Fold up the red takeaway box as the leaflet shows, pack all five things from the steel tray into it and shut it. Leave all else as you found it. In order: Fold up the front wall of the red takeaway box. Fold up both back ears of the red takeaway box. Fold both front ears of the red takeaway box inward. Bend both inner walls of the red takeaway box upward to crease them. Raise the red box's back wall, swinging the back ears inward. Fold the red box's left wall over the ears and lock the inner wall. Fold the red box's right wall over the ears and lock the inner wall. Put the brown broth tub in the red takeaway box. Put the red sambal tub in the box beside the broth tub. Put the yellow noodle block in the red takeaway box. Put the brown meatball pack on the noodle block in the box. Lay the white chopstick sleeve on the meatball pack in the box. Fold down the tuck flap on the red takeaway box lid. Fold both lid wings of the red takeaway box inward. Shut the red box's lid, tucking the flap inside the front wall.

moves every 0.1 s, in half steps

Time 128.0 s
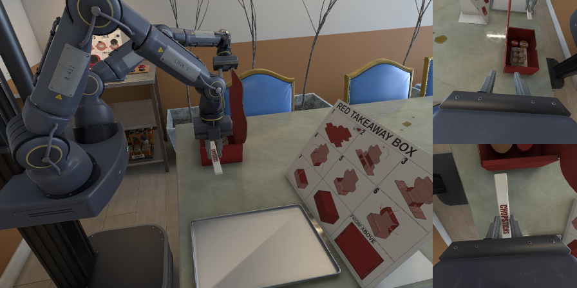C532 R493614419500600500599500514021e441504387 L509592524508569428401499488040e440539523

R503498629e514528577
R503500629e513534579
R503500629e513540579
R503500631e510546583
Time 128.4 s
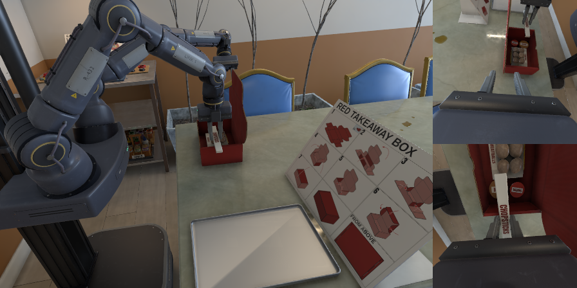C532 R494614444500600500599500513021e443510404 L509592524508569428401499488040e440539523

R503500629500502500500
R503500629
R503500621
R502500574
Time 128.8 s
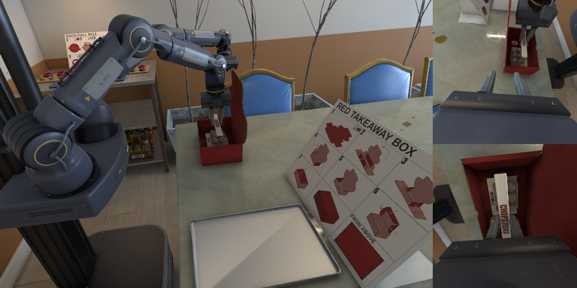C532 R495615474500600499599500513021e445523422 L509592525508569428401499488040e440538523

R500498522
hold
R499498496503500501500
hold
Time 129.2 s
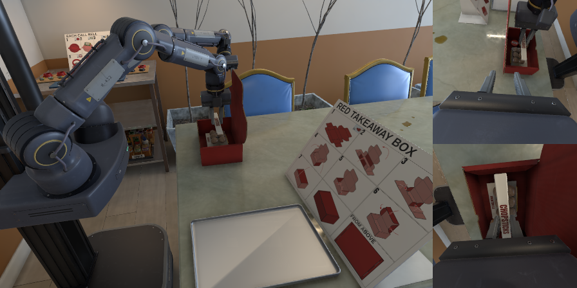C532 R495615475499600500599501512021e445525423 L509592524508569428401499488040e440538523

R499498498
hold
hold
R499498496
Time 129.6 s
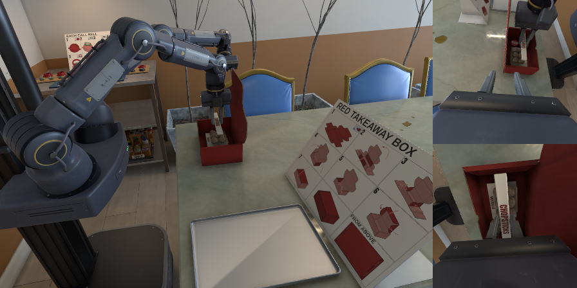C532 R495615475499600501599501513021e445525423 L509592524508569428401498488040e440538523

L497498495
R499496496
hold
R498498497
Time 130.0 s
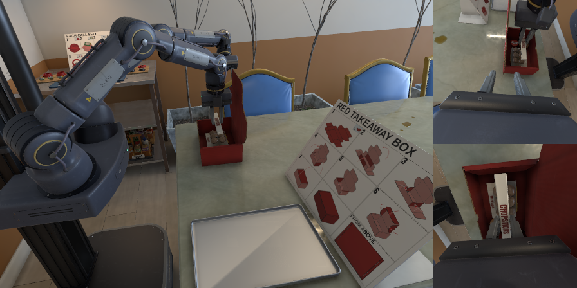C532 R496614475499600501599501513021e445524423 L509592524508569428401498488040e440538523

hold
R499516498
R499548498
R498566497
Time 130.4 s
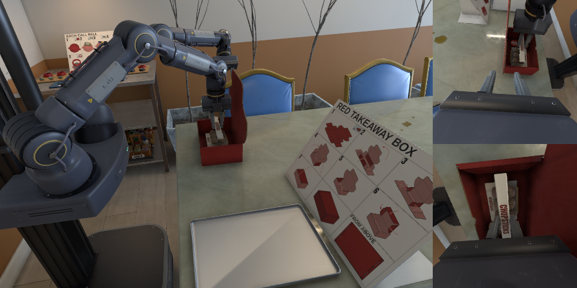C532 R496621475499600500599501513021e446527424 L509592524508569428401498488040e440538523

R498558497
R496538498500500500511
hold
R499500498
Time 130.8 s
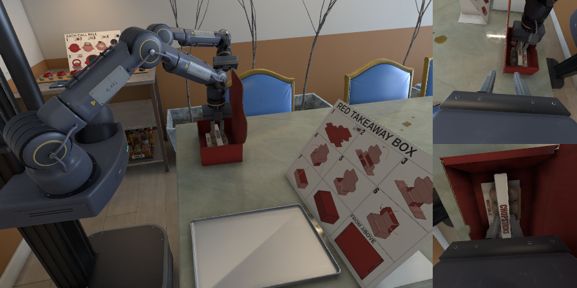C532 R495628475499600500599501513029e448531425 L509592524508569428401498488040e440538523

hold
hold
hold
hold
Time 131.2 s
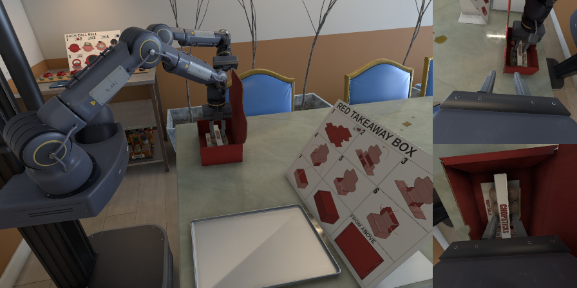C532 R496628475499600500599501513032e448531425 L509592524508569428401498488040e440538523

hold
R498450497 L497498495
R498402494503500498508 L495498493
R501386480517500500500
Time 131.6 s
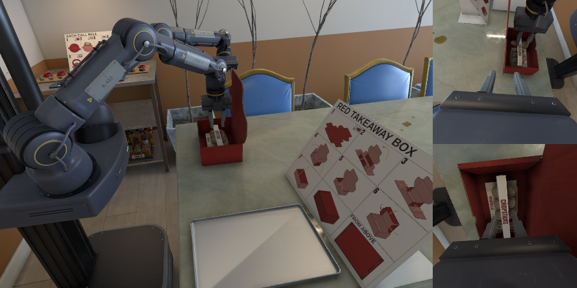C532 R496618474500600501599500512032e446525422 L509592524508569428401498488040e440537522

R505398461532500505500e497428410
R510408444544502508500
R510410437552500508500
R510410433555500506500
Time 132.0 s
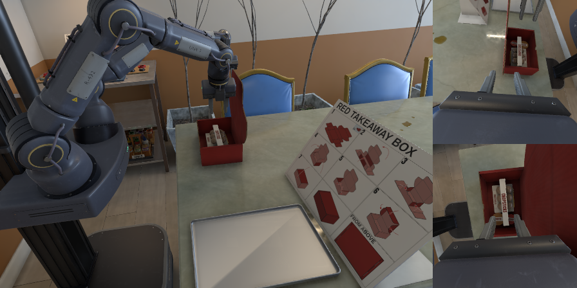C532 R498595462495593537599501512040e446510397 L509592524508569428401498488040e439537522

R510408433556500508500
R511410434554500509500
R516410435553500507500
R537420448542500505500
